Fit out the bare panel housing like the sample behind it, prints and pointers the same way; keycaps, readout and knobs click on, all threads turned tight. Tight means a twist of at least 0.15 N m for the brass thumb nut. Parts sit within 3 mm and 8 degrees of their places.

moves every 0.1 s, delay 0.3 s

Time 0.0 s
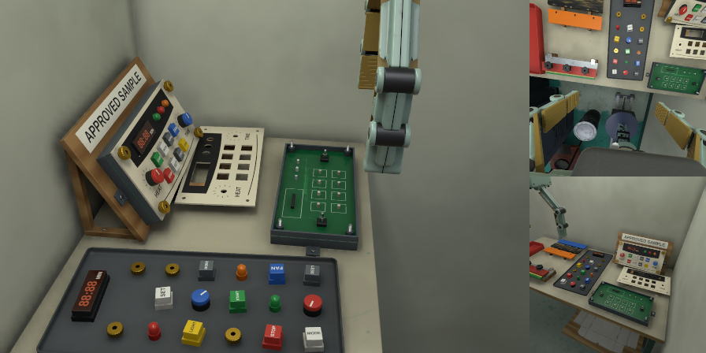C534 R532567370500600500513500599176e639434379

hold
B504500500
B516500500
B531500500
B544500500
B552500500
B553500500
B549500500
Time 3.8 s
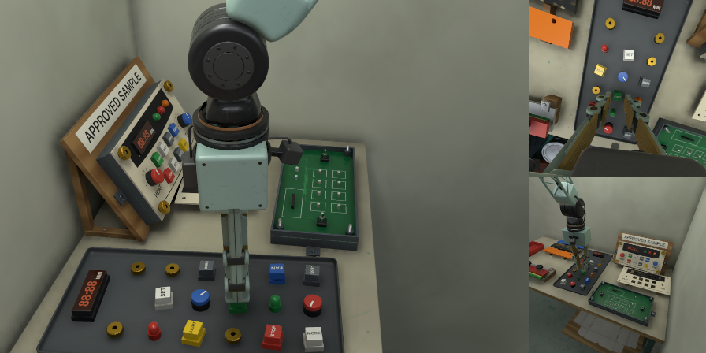C534 R492635382500600500495500600034e570462385

R499515499500499500500
R500511500
R500507500
R500504500
hold
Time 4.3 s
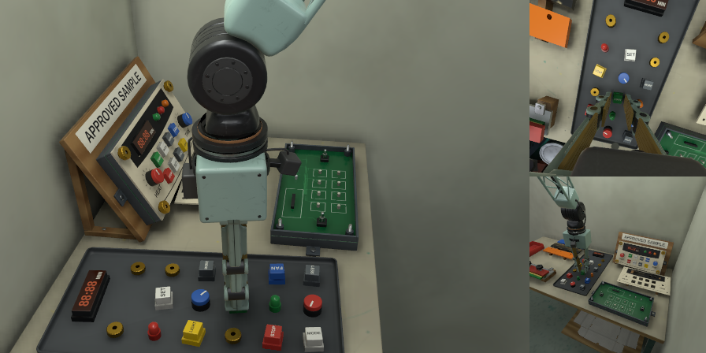C534 R492640382500600500494500600034e568465385

hold
hold
hold
R500500500500500500477
hold
hold
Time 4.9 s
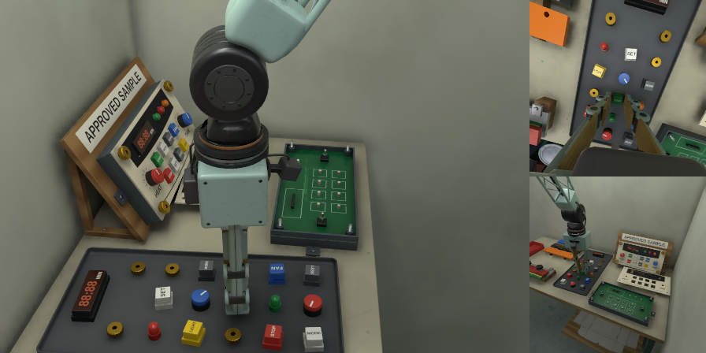C534 R492641382500600500494500600034e567466385

hold
hold
hold
R500495500
R500487500
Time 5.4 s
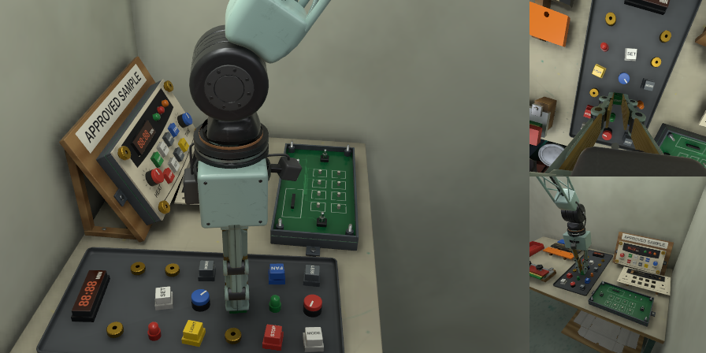C534 R492641382500600500494500600020e567466385

R502475503500501500500
R505466508500502500500
R513468520499503499500
R522480536499504499500
R527494548500504499500
R530499551500504499500
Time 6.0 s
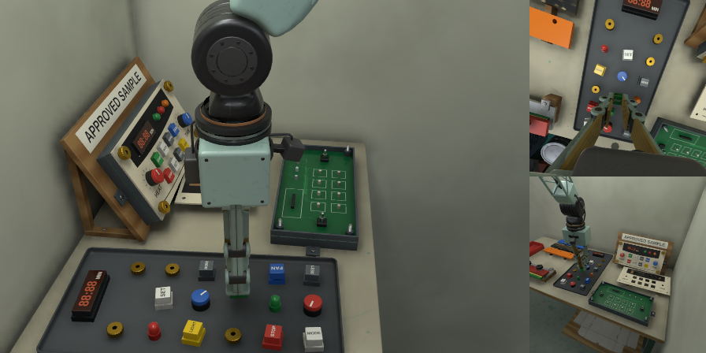C534 R493632384499600501495499600020e573460386

R531500551501505499500
R531500551501505499500
R531500551502504499500
R531500551502504498500
R529501548502504498500
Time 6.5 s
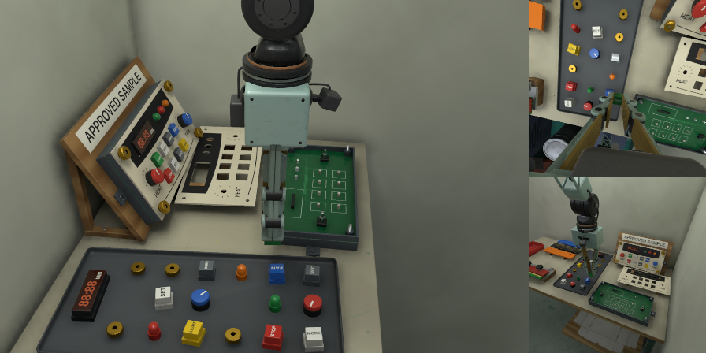C534 R507627406499600499503501600020e583451400

R526502544501504498500
R521507536501503499500
R515513526502503499500
R509516515
R504514507
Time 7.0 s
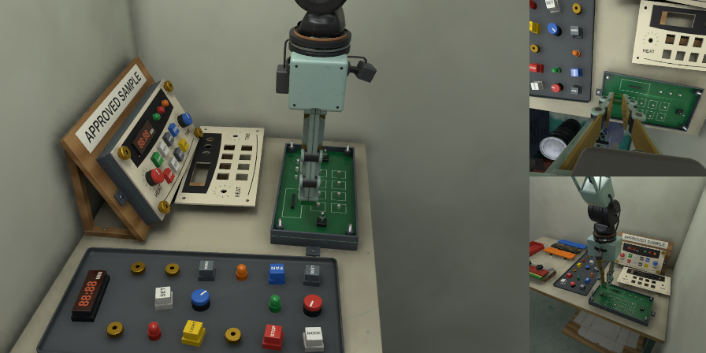C534 R523627432499600498510502599020e591446416

R501508502
hold
hold
hold
hold
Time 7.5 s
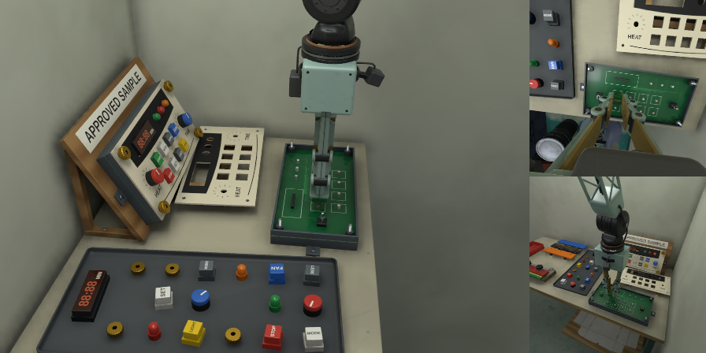C534 R528633439500600500513500599020e589449421

hold
R499504499
R499507499
R499509499
R500507499
R500505500
R500504500
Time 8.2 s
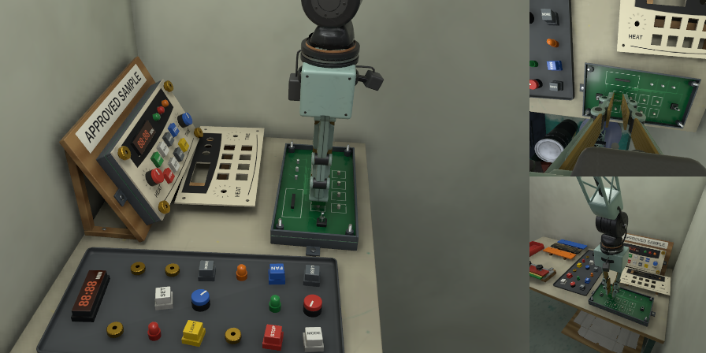C534 R528634439500600500513500599020e588450421

hold
hold
hold
R500505500
R500509500
R500512500
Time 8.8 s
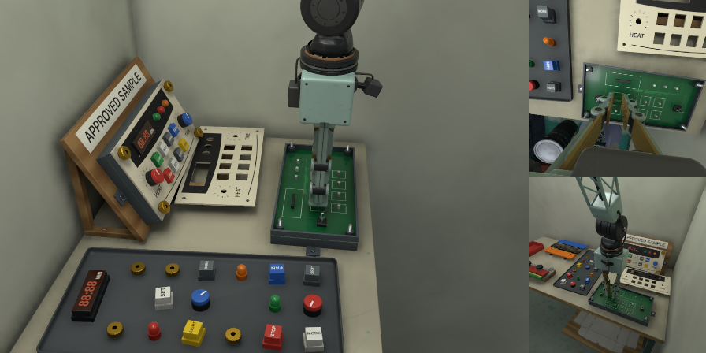C534 R528637439500600500513500599020e586451421

R500514500
R500514500
R500513500
R500509500
R500504500
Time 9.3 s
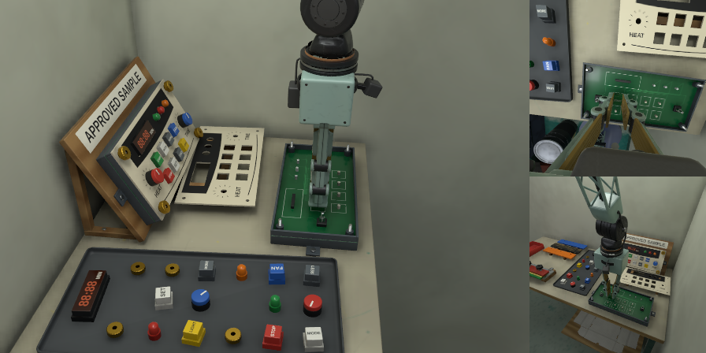C534 R528637439500600500513500599020e586452421

R500501500
R500499500
hold
hold
R500499500500500500510
R500499500500500500505
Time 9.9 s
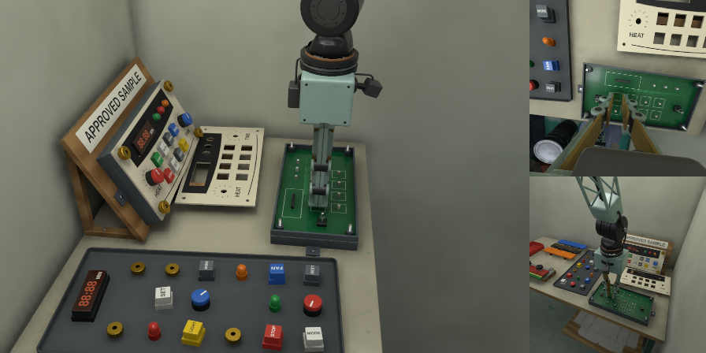C534 R528637439500600500513500599020e586451421

hold
hold
R499495498
R498486495
R492481483500499500500
R484485466500497500500
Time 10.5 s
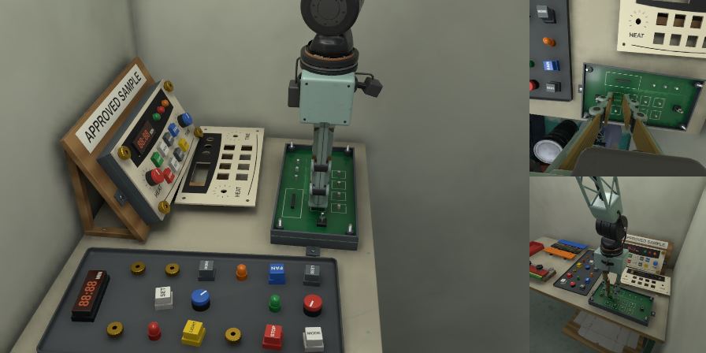C534 R528637439500600500513500599026e586451421

R477492451500495500500
R475497444500494499500
R474499443499495500500
R474501445499495500500
R478504452498495501500
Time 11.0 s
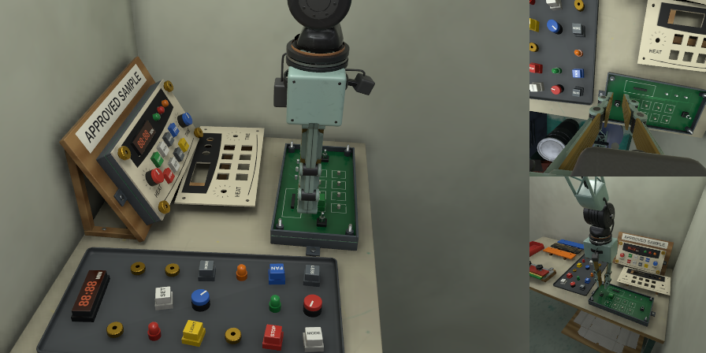C534 R520630423500600501508499600026e587448412

R483509462498496501500
R489511476
R495512487
R498509496
hold
